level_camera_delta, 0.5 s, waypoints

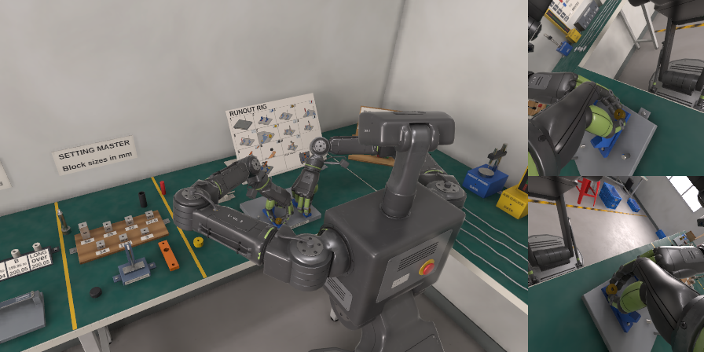R 171 834 1012, 1 100 0, -49 0 -87, 16, tips 14 33 124, 24 65 125, 6 61 124, -10 41 57, -21 41 52. L 69 834 952, 0 100 0, -100 0 4, 16, tips 17 -31 124, 24 -63 125, 6 -61 124, -9 -41 57, -21 -41 51. Base. Camera 882, 1 57 82, 100 -2 0

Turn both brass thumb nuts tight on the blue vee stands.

R501501499500593500486t505514495i499493498m500497499r499503498l500500500 L501497502500601500486t498487496i499507498m501504498r499497498l500500500 B500500500
